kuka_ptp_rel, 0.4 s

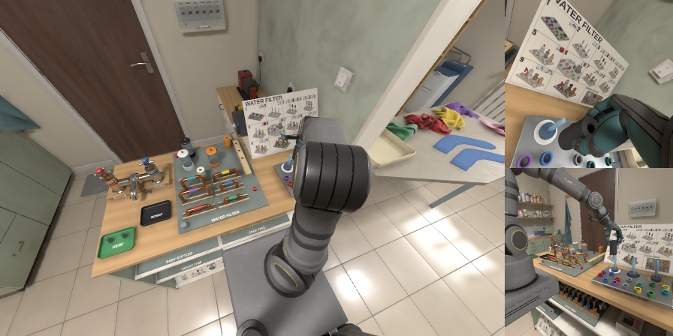R joints -26 5 -59 118 3 23 2, 436 -218 1038, -1 0 -100, 81 -58 -1, 28, tips 13 17 105, 18 58 106, 3 58 105. Torso joints 577. Base. Head -19 51. Camera 11 134 1543, 60 -20 -78, -32 -95 0

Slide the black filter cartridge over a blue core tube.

PTP_REL {A1 29.43, A2 14.46, A3 15.89, A4 -18.48, A5 33.30, A6 14.44, A7 -43.37}
GRIP(13.5)
